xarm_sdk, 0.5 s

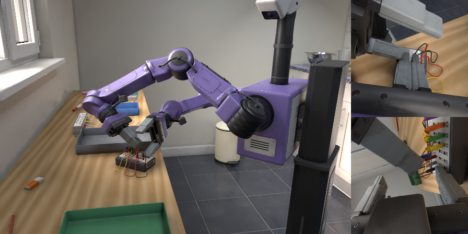R 358 394 87, -16 95 -28, 0 -29 -96, 89. L 393 396 79, -81 -11 -58, -14 99 1, 4. Camera -269 1091 459, 56 -78 -29, -81 -58 0
right.set_servo_cartesian([357.8, 393.9, 86.6, -106.4, 2.7, 8.8])
right.set_gripper_position(809)
left.set_servo_cartesian([393.3, 395.6, 79.3, 179.5, -54.7, -171.7])
left.set_gripper_position(39)

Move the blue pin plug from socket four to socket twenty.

right.set_servo_cartesian([358.5, 396.3, 70.8, -108.0, 3.8, 8.9])
right.set_gripper_position(850)
left.set_servo_cartesian([397.0, 387.4, 69.5, 179.8, -54.9, -171.9])
left.set_gripper_position(2)
